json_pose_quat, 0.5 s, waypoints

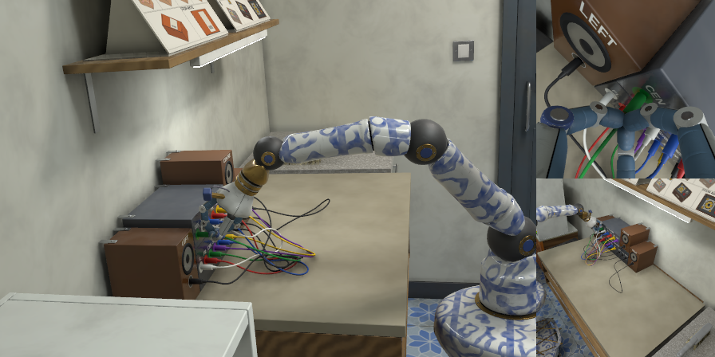R 717 220 136, 63 8 -77, 39 -89 22, 0, tips 0 -10 133, 5 3 130, -8 5 133. Base. Camera 85 1413 687, 35 -89 -30, -94 -34 -8
{"arm": {"position": [0.717, 0.220, 0.136], "rotation": [0.040, 0.914, 0.227, 0.334], "gripper": 0.000, "thumb": [0.000, -0.010, 0.133], "index": [0.005, 0.003, 0.130], "middle": [-0.008, 0.005, 0.133]}, "base": [0.000, 0.000, 0.000]}

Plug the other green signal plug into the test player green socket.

{"arm": {"position": [0.732, 0.222, 0.132], "rotation": [0.040, 0.914, 0.226, 0.336], "gripper": 0.002, "thumb": [0.000, 0.003, 0.123], "index": [-0.008, -0.004, 0.119], "middle": [0.012, -0.007, 0.116]}}
